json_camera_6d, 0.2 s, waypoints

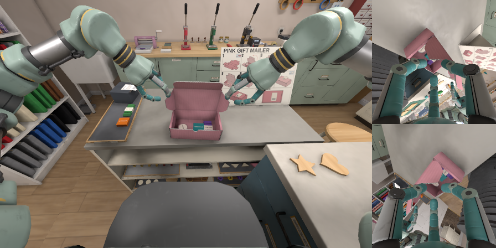R 172 -103 455, -49 39 78, -6 88 -48, 35, tips 0 -26 147, 22 13 147, -22 12 147. L -87 -115 467, 51 44 73, 7 -87 48, 35, tips 0 26 147, 22 -12 147, -22 -13 147. Base. Head 0 45. Camera 1300, 0 -71 -71
{"right": {"position": [0.172, -0.103, 0.455], "rotation": [0.871, 0.281, 0.402, -0.062, 0.876, -0.478], "gripper": 0.035, "thumb": [0.000, -0.026, 0.147], "index": [0.022, 0.013, 0.147], "middle": [-0.022, 0.012, 0.147]}, "left": {"position": [-0.087, -0.115, 0.467], "rotation": [-0.855, 0.195, 0.481, 0.071, -0.874, 0.480], "gripper": 0.035, "thumb": [0.000, 0.026, 0.147], "index": [0.022, -0.012, 0.147], "middle": [-0.022, -0.013, 0.147]}, "base": [0.000, 0.000, 0.000], "head": [-0.001, 0.785]}

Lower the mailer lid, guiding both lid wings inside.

{"right": {"position": [0.187, -0.131, 0.479], "rotation": [0.652, 0.702, -0.288, -0.621, 0.276, -0.733], "gripper": 0.035, "thumb": [0.000, -0.025, 0.147], "index": [0.021, 0.013, 0.147], "middle": [-0.021, 0.012, 0.146]}, "left": {"position": [-0.097, -0.145, 0.492], "rotation": [-0.743, 0.633, -0.218, -0.516, -0.334, 0.789], "gripper": 0.036, "thumb": [0.000, 0.025, 0.147], "index": [0.023, -0.013, 0.147], "middle": [-0.022, -0.013, 0.147]}, "base": [0.000, -0.001, 0.000], "head": [-0.006, 0.781]}
